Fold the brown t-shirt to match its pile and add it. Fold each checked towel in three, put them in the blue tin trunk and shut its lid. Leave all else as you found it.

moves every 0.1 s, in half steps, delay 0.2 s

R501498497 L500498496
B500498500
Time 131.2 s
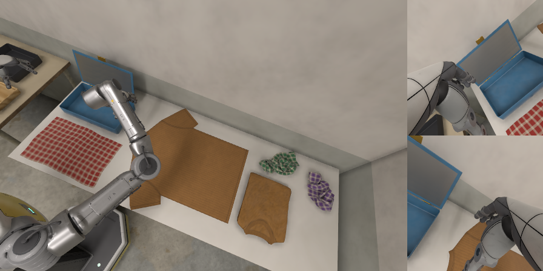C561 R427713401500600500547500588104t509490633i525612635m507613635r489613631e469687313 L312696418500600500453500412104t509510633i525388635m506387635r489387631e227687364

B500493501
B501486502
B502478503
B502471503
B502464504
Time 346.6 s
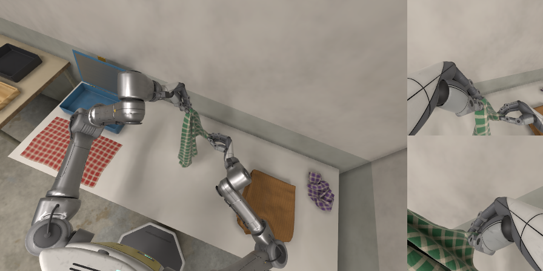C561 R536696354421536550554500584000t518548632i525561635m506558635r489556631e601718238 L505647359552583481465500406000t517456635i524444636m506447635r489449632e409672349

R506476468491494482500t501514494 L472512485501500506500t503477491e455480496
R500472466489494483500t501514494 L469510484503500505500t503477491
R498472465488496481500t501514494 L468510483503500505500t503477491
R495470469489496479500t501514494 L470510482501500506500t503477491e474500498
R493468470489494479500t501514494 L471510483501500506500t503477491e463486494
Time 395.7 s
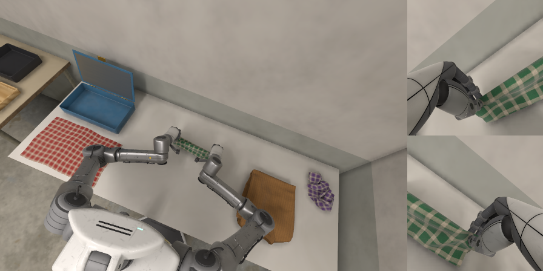C561 R552770366507598517535482592000t518547632i525562635m507563635r489558631e597731266 L495770388507598517465518408000t518453632i525439635m506437636r489444632e397743343

R489528470512500496500t501514494e496524471 L488528468512500496500t501484493e480520474
R488528468512500496500t501514494 L488528468511500494500t501484493
R486528469512500496500t501514494 L486528469511500494500t501484493
R486528469512500494500t501514494 L486528469512500496500t501484493
R489526470511500494500t501514494 L487526471512500496500t501484493
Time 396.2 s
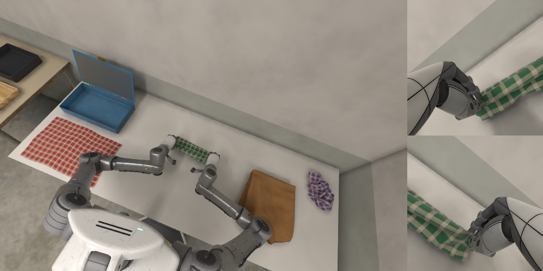C561 R549777358510596526535472589000t518547632i525562635m507563635r489558631e596738258 L492777380510596526466528410000t518453632i525439635m506437636r489444632e391749335

R491524473510500497500t501514494 L489524474512500496500t501484493
R490522476510500497500t501514494 L490522476509500495500t501484493
R491518478507500496500t501514494 L491518478507500496500t501484493
R492514480505500497500t501514494 L492516480505500497500t501484493
R494514483506500499500t501514494e498506488 L494514483505500497500t501484493e492506488
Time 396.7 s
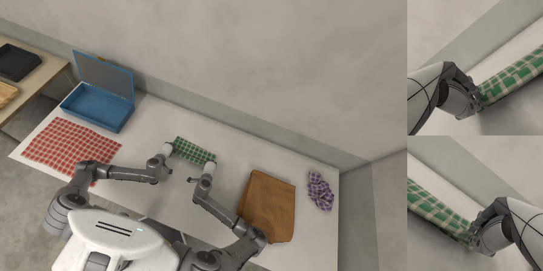C561 R546784352514593535533462586000t518547632i525562635m507563635r489558631e593746249 L489784374514593535467538414000t518453632i525439635m506437636r489444632e386755327

R494514485t501514494 L494512485t501484493
R494512485504500498500t501514494 L494510485504500498500t501484493
R496508488t501514494 L494508488t501484493
R496502493t501514494 L496504493t501484493
Rt501514494 Lt501484493
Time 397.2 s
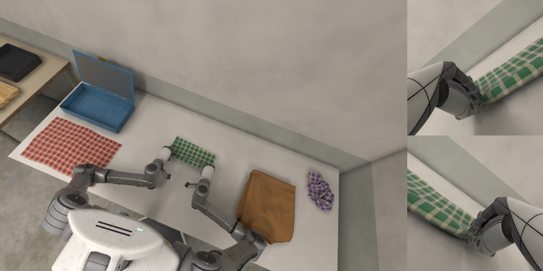C561 R545788348515591539533458585000t518547632i525562635m507563635r489558631e592748245 L488787370515591539468542415000t518453632i525439635m506437636r489444632e384757322

Rt501514494 Lt501484493
Rt501514494 Lt501484493
Rt501514494 Lt501484493
Rt501514495 Lt501486494i498511496m500508497
Rt501514495 Lt500490496i499509497m500507497
Rt500512496i498490497m500494498 Lt500491496i499508497m500506497
Rt500508497i498491497 L499496498t500494498i499506498m500505498r500499500
R499496498t500506497i498492497m500495498r500499500 L498496496t499501500i500502499m500502498r500496500
R498496496t500503499i499494498m500496499r500501500 Lt498508501i500497500m500499499r500492500
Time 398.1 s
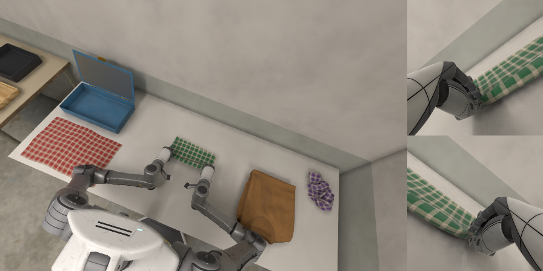C561 R545788347515591539533458585000t518547632i525562635m507563635r489558631e592749244 L488788370515591539468542415000t518454633i525439635m506438636r489444632e384758322

R500496496t499497501i500498499m500498499r500504500 Lt499507502i500498501m500500499r500494500
Rt498490502i500504500m500503500r500509500 L498496496t498510501i500494501m500496500r500493500
R499496498t499493502i500502501m500501500r500505500 Lt499504501i500498501m500498501r500498500
R497494499t499492501i500506501m500504500r500506500 L499494498t499505500i500495500m500495501r500495500
R498494496t500497500i500501500m500501500r500501500 Lt500501500i500499500m500499500r500499500
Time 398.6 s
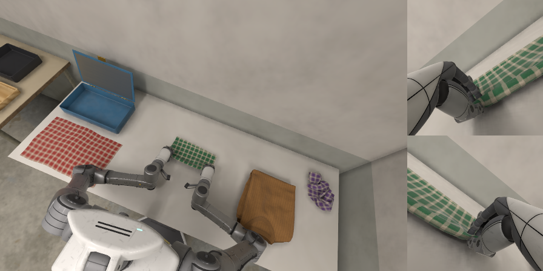C561 R545787347515591539533458585005t517541634i525562635m507563635r489561631e592748244 L487787369515591539468542415009t516462634i525437636m506437635r489436632e383758322

R498494496t499496500i500504500m500504500r500504500 L499494498t499503500i500496500m500496500r500496500
R498494496498500501500t500500499i500500499m499500500r500501500 L498494496498500501500t500500499i500500499m500499500r500500499
R499492498t500497500i500503500m500503500r500504500 L498492496t499503500i500497500m500496500r500496500
R499492498498500501500t500499500i500501500m500501500r500501500 L498492496498500501500t500501500i500499500m500499500r500499500
R498490496496500502500t499496500i500505500m500504500r500504500 L498490496496500502500t499504500i500496500m500496500r500496500
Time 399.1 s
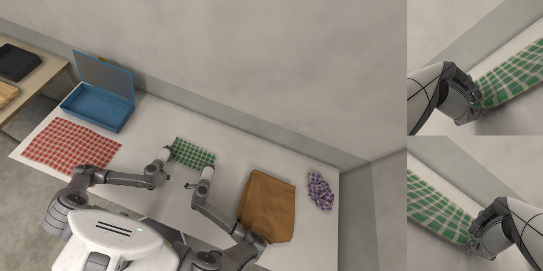C561 R545786347515591539533458585017t516534634i525567635m507567635r489567631e592748244 L487786369515591539468542415019t516467634i525432636m506432636r489431631e383757322

R497486495494500501500t500499500i500502500m500501500r500501500 L498484496495500503500t500501500i500499500m500499500r500499500
R497478495492500502500t499496500i500504500m500504500r500504500 L498478496493500504500t499504500i500496500m500496500r500496500
R497474495488500504500t500498500i500501500m500502500r500501500 L497474495488500504500t500501500i500499500m500499500r500499500
R497470495485500506500t499495500i500504500m500505500r500505500 L497470495485500506500t499504500i500495500m500496500r500496500e509484527
R497470495485500506500t499495500i500505500m500505500r500505500 L496470493486500507500t499504500i500496500m500496500r500496500e512482528
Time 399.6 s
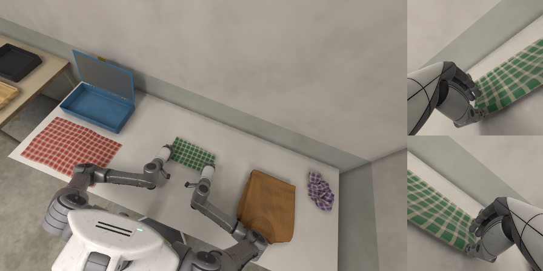C561 R544783346514593535533463587023t515531634i525571635m507570635r489571631e593747246 L487783368513593535467537413025t515470634i525429635m506428635r488428631e384757323

R498478496 L497478495491500505500i500496500
R498490496496500502500
Lt500501500
R499498498
R500498500t500499500i500501500m500501500r500501500 L501498502t500501500r500499500
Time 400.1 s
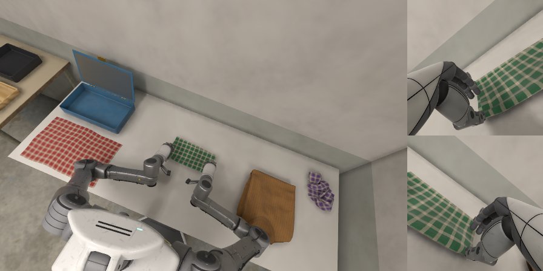C561 R544778345510596526535473590035t514525634i525576635m507577635r489577631e595744249 L486778367510596526465528410035t514474634i525424635m506423636r488423631e386754328

R506492517494500501500e507484523 L506492517493500504500t500502500i500499500m500499500
R514486536487500505500e511470544 L514484536485500506500
R519484546481500507500t500498500i500501500m500501500r500502500 L517484545483500506500t500502500i500498500m500498500r500499500
R517486545481500507500m500501500r500501500 L518486547483500506500t500501500i500499500m500499500
R516488544483500506500t500498500i500502500m500502500r500502500 L517488545483500506500t500502500i500498500m500498500r500498500
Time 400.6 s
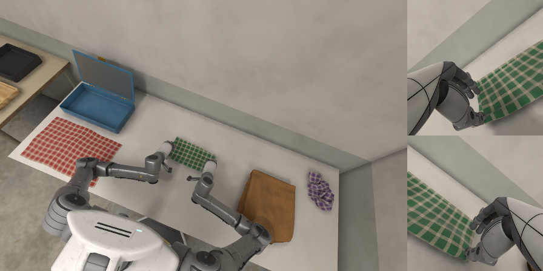C561 R545777348508597521535477591037t514524634i525577635m507577635r489578632e596740253 L488777370508598521465522409037t514476634i525423635m506423636r488422631e388752331

R515490542485500506500i500501500r500501500 L516490544483500506500t500501500i500499500m500499500
R516494544485500506500t500498500i500502500m500502500r500502500 L517494541485500506500t500502500i500498500m500498500r500498500e531472534
R517498545485500506500r500501500 L518498543485500506500t500501500i500499500m500499500e530472532
R517502545486500507500i500502500r500501500 L517504545487500505500t500502500i500499500m500499500r500499500e533476528
R516508544488500506500t500499500m500501500r500501500 L517508545487500505500t500501500i500499500e533478524
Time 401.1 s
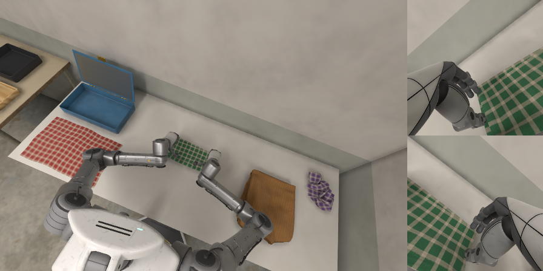C561 R550775360502600505536495593041t514522634i525579635m507580635r489580632e596733265 L492775382502600505464505407041t514478634i525420635m507420636r488420631e397745341

R518512543487500505500t500499500i500501500m500501500 L516512544487500505500t500501500m500499500r500499500
R517512541488500504500t500499500r500501500 L515514542487498505500t500501500i500499500
R509508527493500504500 L509508527
L503500510
R499496498
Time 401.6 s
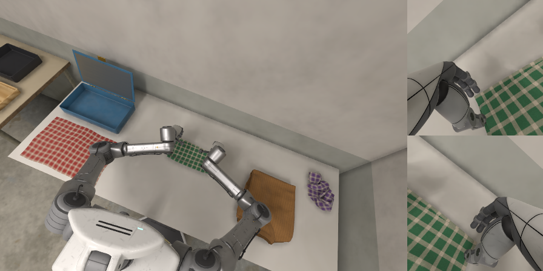C561 R554778372497600491536509593045t514521634i525581635m507581636r489582632e593729276 L497778394496600491464490407044t514479634i525419636m507419636r488418631e405739347

hold
hold
hold
R499500498 L499500498
R499500498 L499500498
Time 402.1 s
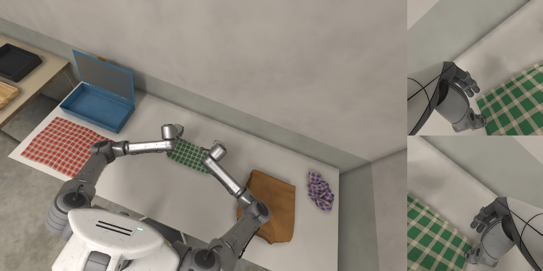C561 R555778373496599490536511593045t514520634i525581635m507581636r489582632e593728276 L497778395496599491465490407045t514480634i525419636m507419636r488418631e406739347

R499500498
hold
hold
hold
R500508496502500499500 L503508501t500501500i500499500m500499500r500498500
R502518490504500498500 L505518506502502499500
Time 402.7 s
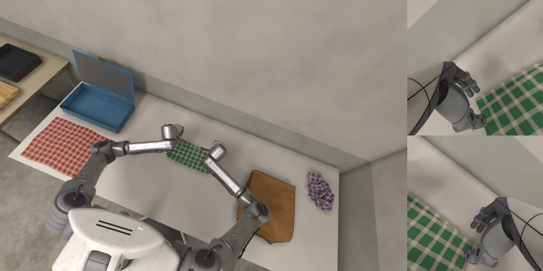C561 R555779373496599490536511593045t514520634i525581635m507581636r489582632e593729276 L497779395496599491465490407045t514480634i525419636m507419636r488418631e406739347

R503522487504500498500 L506522508504502498500t500502500i500498500m500498500r500498500
R502520490e501506493 L506522508504500498500i500499500
R501518493502500499500 L505520504t500502500i500498500m500498500r500498500
R502518495 L501518502502500499500
R501516497 L500514500
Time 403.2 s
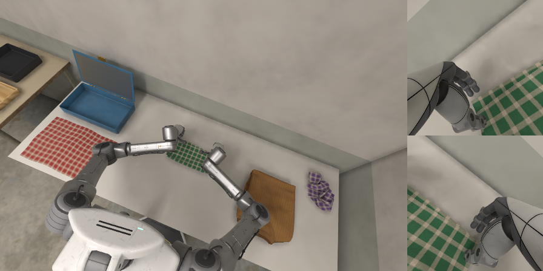C561 R555784371497600492536508593045t514520634i525581635m507581636r489582632e593731274 L499784397497600492464492407049t513482634i525417636m507417636r488416631e408741346

R499514498 L499512498
R499512498 L499512498
R499512498 L499512498
R499510498 L499510498
R499508498 L499508498
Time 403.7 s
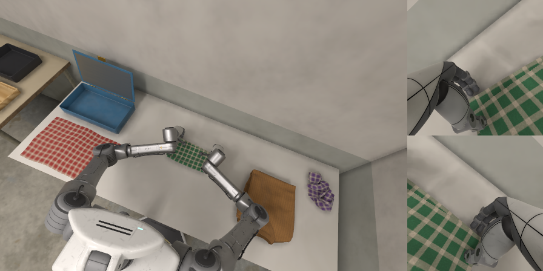C561 R556788371497600493536508593045t514520634i525581635m507581636r489582632e593733273 L499788398497600493464492407051t513482634i525416635m507416636r488415631e408742345

hold
hold
Rt500502500i500498500m500498500r500498500 Lt500498500i500502500m500502500r500502500
R498500496t500504500m500499500r500496500 L498500496t500495500r500505500
Rt501511498i500494499m500497499 Lt501488498i500507499m500504499
Rt501518496i499490498m500494498 L497500495t501480496i499511498m500506498
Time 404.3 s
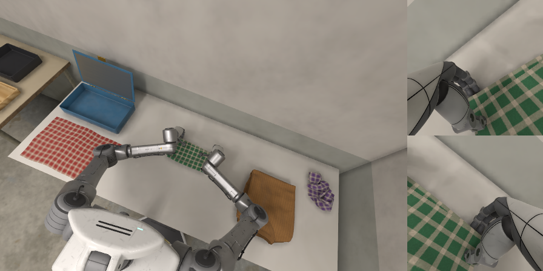C561 R556790371497600493536508593045t514521634i525581635m507581635r489582632e592734273 L499789398498600493464493407050t513482634i525416635m507416636r488415631e408743344

R498498496t502521495i499488498m500493499r500495500 Lt501480496i499513498m500507499
Rt500511498i499493499r500495500 Lt499507502i500498501m500500501
Rt498487503i501506501m500502501r500501500
Rt497484504i501506502m500502501r500501500 Lt498513503i501495502m500499501r500502500
hold
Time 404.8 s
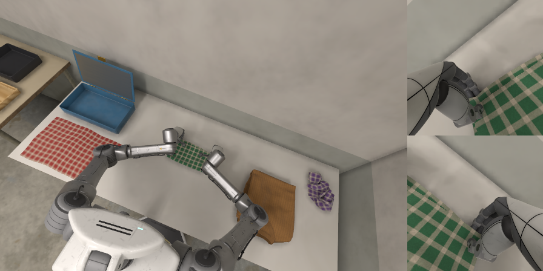C561 R556790371497600493536508593013t518542630i524569633m507573634r489575632e592734272 L499790397497600493464492407022t516463632i524428634m507423634r488419631e408743344

Rt500498501m500499501r500497500 Lt500498500i500501500m500502500
Rm499500500r500496500 L498500496t500497500i500502500m500501500r500504500
R498498496t501509498i500496499m500498499r500495500 Lt501492499i500504499m500502500r500507500
Rt501516496i499492498m500496498r500496500 Lt501490498i500506499m500502499
Rt501515496i499492498m500496499 Lt500501500i500501500m500502500r500499500
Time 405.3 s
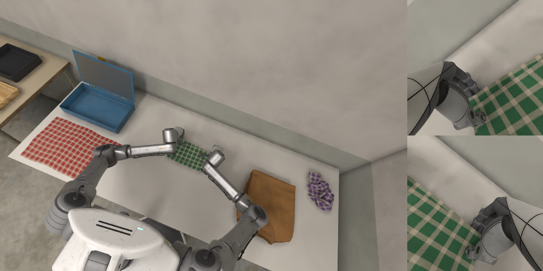C561 R556790371497600493536508593031t515527634i525575635m506575635r489574632e592734272 L499790397498600493464493407036t514475634i525423636m506423635r488422631e408743344

Rt500512497i499494499m500496500 Lt500502500i500500501r500499500
Rt500509498i500494499m500496500r500498500 Lt499502500r500501500
Rt499505498r500497500 Lt500493498i500503499m500501499r500505500
Rt499500501i500498500r500496500 Lt501487497i499507498m500503499
Rt498497501m500499500 Lt501488498m500503499
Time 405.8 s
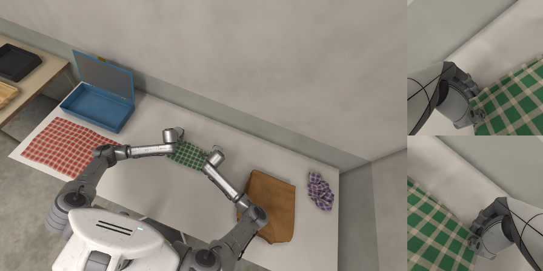C561 R555790370497600493536508593008t518544630i524566633m506570634r489570632e592734272 L499790397497600493464492407029t515471634i525427635m506425635r488426631e408743344

R498498496t498496502i500501501r500498500 L498498496t501485496i499508498m500504499
Rt499499501i500499500m500498500r500498500 Lt500487496i500508498m500505499r500502500
Rt499504499i500497499m500498500 L498498496t500490496i500507498m500505499r500503500
Rt500508497i500495498m500497499r500498500 Lt499493498i500505499m500505500r500504500
Rt500512496i499493498m500496499 Lt499493498i499506499m500503500
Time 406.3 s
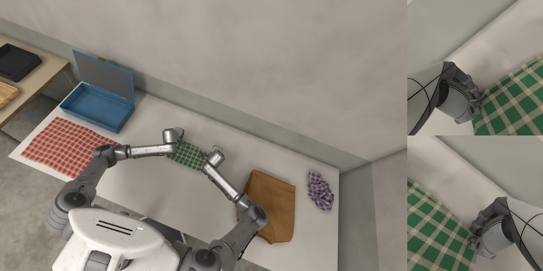C561 R555790370497600493536508593007t518543631i524564634m506567634r489565632e592734272 L499790397497600493464492407003t518453629i524437633m506430634r488431631e408743344

R498498496t500511496m500496499 L498498496t499493498m500503500r500502500
Rt500511496i499493498 Lt500492497i499508498m500503499r500503500
Rt500512495i499492497m500496499r500498500 Lt500491496i499509497m500504499
Rt500512495 Lt500490496r500503500
Rt500512495i499491497 Lt500490496i499509497
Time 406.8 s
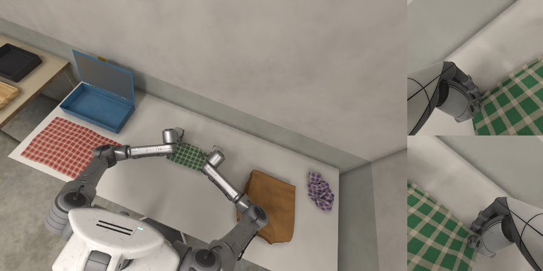C561 R555790370497600493536508593002t518546631i524563634m507565634r489563632e592734272 L499790396497600493464492407000t518452630i524437634m506434634r488435632e408744344

Rt500513495m500496499 Lt500490496m500503499
Rt500513495 Lt500490496i499510497
Rt501513495r500499500 Lt500489496r500501500
Rt501513494i499490497m499495498 Lt500489496m500503499
Rt501513494 Lt500489496i499511496m500504499
Rt501514495 Lt500488495r500501500
Rt501514495r500499500 Lt500488495
Rt501514494 Lt500488495r500501500
Rt501514494i499489496m500495498 Lt500488495m499504499
Rt501514494 Lt500488495
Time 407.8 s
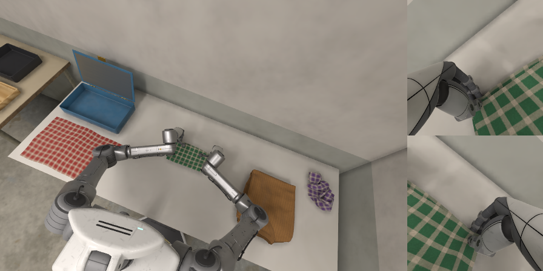C561 R555790370497600493536508593001t518546632i524563635m506564634r489560632e592734272 L499790396497600493464492407000t518452631i525437635m507436634r488440632e408744344

Rt501515494 Lt500488495
Rt501515494 L499496498t500488495i497512496r500501500
R498498496t501514494 Lt500488495
Rt501515494m500494498r500499500 Lt500488495i498512496
Rt501515494 Lt501487495m500504499
Rt501515494 Lt501487494
Rt501515494 Lt501487494i498512495m500504498
R499496498502500499500t501515494i498488496 L498494496t501486494r500501500
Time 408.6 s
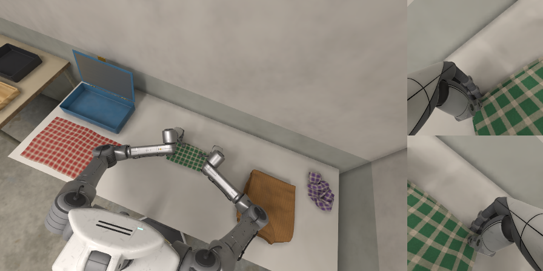C561 R555789370497600493536508593001t518546632i525563635m506563635r489559632e592734272 L499790396497600493464492407000t518452631i525438635m506437635r488441631e408744344

R498488496t501515494 L497488495502500499500t501486494m500504498
R498482496504500498500t501515494 L497482495504500500500t501486494
R498480496t501516493m500494498r500499500 L496480493504500500500t501487494
R497478495504500498500t501516493 L495478491t501487494e495492507
R496474493t501516493 L495476491502500499500t501487494e492492506
R496472493504500498500t501516493i499488496 L496472488504500498500t501487495e493494504
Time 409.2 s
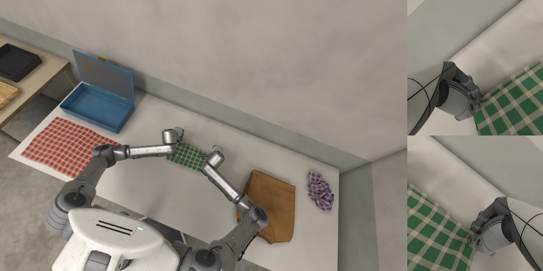C561 R555787369498600495536506593000t518546632i524563635m506563635r489559632e593734271 L499787395498600495464495407000t518452631i525438635m506438634r488442631e407743344

R495470491t501516493 L494470485504498498500t501487495e494496501
R496468488502500499500t501516493r500499499 L494468483504500498500t501487494
R495466487504500498500t501517493m500494498 L494466483t501487494
R493464486t501517493 L493464481502500499500t501487494
R494462483504500498500t501517493i498487495r500499500e511486499 L492462480504500498500t501487494
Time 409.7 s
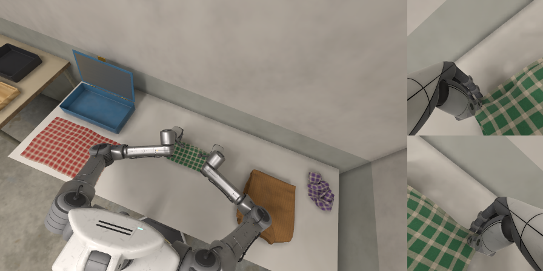C561 R554780368499600497536503593000t518546632i525562635m506562635r489558632e595732270 L498780393499600498464498407000t518451631i525437635m506437634r488442631e404742345

R495468487t501517493e511486499 L491470482t501487494
R496484493t501517493 L495484491t501487494
Rt501517493 Lt501487494
Rt501517493 Lt501487494
Rt501517493 L499498498t501487494
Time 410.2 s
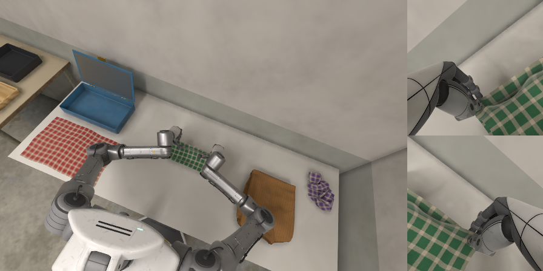C561 R553772365500600500536500593000t518546633i524562635m507562635r489558631e597729269 L496772389500600500464500407000t518452631i525438635m506438634r488442631e402741345

Rt501517493 Lt501487494
Rt501517493 Lt501487494
Rt501517493 Lt501487494
Rt501517493 Lt501487494
Rt501517493 Lt501487494
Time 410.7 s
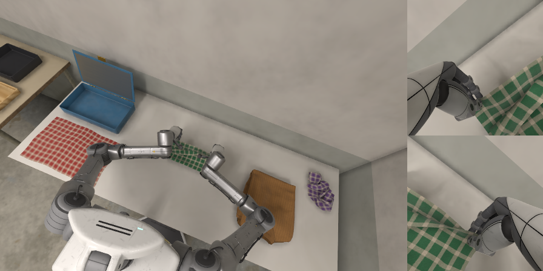C561 R553772365500600500536500593000t518546633i524562635m507562635r489558631e597729269 L496772389500600500464500407000t518452631i525438635m506438634r488442631e402741345

R500502500t501517493 L501502502t501487494
R503514510496500502500t501517493 L504516512496500502500t501487494
R507526519491500505500t501517493m499493497 L507528521493500504500t501487495
R508530525491500505500t501517492 L508530525491500505500t501487495
R509530522493500504500t501517492 L507530523490500503500t501487494
R506526517493500504500t501517492m500494497 L507526519492500502500t501487494
R504522512492500502500t501517492 L506522515495500503500t501487494
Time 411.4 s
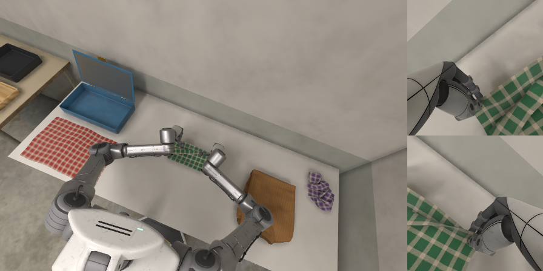C561 R555777368498600495536506593000t518546633i524562635m506562635r489558631e595729272 L497777393498600495464495407000t518452631i525438635m506437634r488442631e405741346

R503520510494500501500t501518493 L505520513495500503500t501487494
R503520510495500503500t501518493 L504518512494498501500t501487494
R503518510495500503500t501518493 L504518512494498501500t501487494
R503516510495500503500t501517492 L503516510495500503500t501487494
R503514505495500503500t501517492 L502514508495500503500t501487494
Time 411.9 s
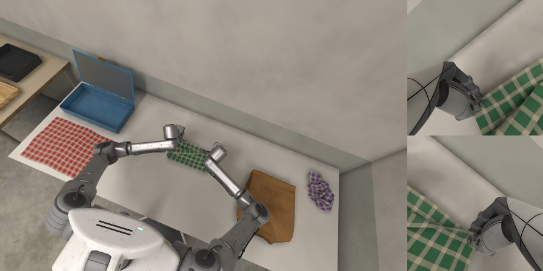C561 R556784372495599488536513593000t518546633i524562635m506562635r489557631e593730276 L499784397495599488464487407000t518452631i525438635m506438634r488442631e409740347

R502510504t501517492 L502510504t501487494
R500504500t501518492 Lt501487494
Rt501518493 L499500498t501487494
Rt501518493 Lt501487494
Rt501518493 Lt501487494
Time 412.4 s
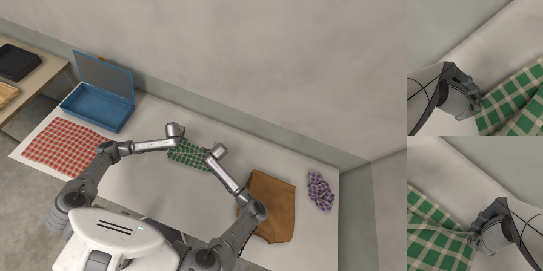C561 R557788374493599484535517592000t518546633i524562635m506562635r489557631e591731278 L500788399494599484465483408000t518452631i525438635m506438634r488442631e412740347

Rt501517493 Lt501487495
Rt501512495i499490496m500495498 Lt500488496i498512496
R500498500t500509496i499491497m500496498 L500496500t500489496
Rt500507498i499492498m500497499 Lt500492497i498510497m500503499r500499500
R498496501t499501500i500496499m500498500r500503500 L500496500t499500500i498505498m500502500r500497500
R498496501499500498500t499492501i500502500m500503500r500508500 L498496501t498510502i499499499m501498500r500493500
R501496502t499495501i500499500m500499500r500504500 L499496503t498510503i499500500m501500501r500496500
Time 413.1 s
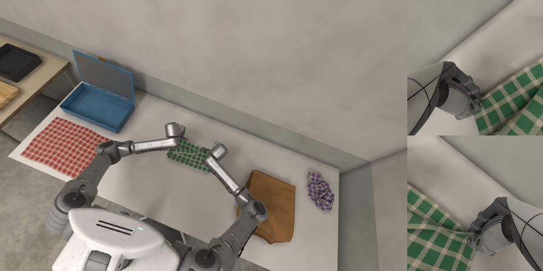C561 R557788374493599484535517592001t518545633i525562635m507562635r489557631e591731278 L500788399494599484465483408000t518452632i525437636m506437634r488442631e412740347

R501496502500500500500t499491501i500504500m500503500r500505500 Lt498513502i500495500m501496500r500495500
Rt499497501i500501500m500501500r500501500 L501496502t499505501i501498501m500499501r500499500
R501494502t499495500i500505500m500504500r500504500 L501496502t499505500i501496500m500496500r500496500
R501494502502500499500t500500499i500501500m500501500r500501500 L501496502t500499500i500499500m500499500r500499500e504490507
R499494503t500497500i500504500m500503500r500504500 L500496500502500499500t500503500i500496500m500496500r500496500
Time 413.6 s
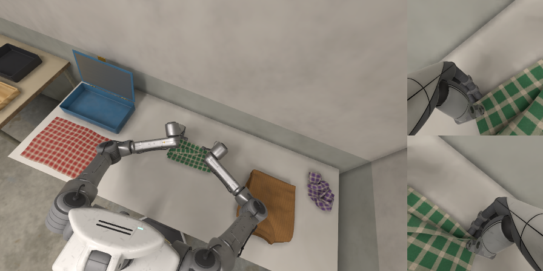C561 R557787375494598484536517592012t516537634i525564635m507564635r489564631e591730278 L500787400494599484465483408014t516465634i525435635m507435635r488435631e413739347

R499494503502500499500t500499500i500501500m500501500r500501500 L499494503t500500499i500499500m499500500r500499500
R498492501502500499500t499496500i500504500m500504500r500504500 L498492501502500499500t499504500i500497500m500497500r500496500
R500492500502500499500t500499500i500501500m500501500r500501500 L500492500502500499500t500501500i499500500m500499500r500499500
R500492500504500498500t499496500i500504500m500504500r500504500 L500492500504500498500t499504500i500497500m500496500r500496500
R500492500t500499500i500501500m500501500r500501500e503494501 L500490500t500501500i500499500m500499500r500499500
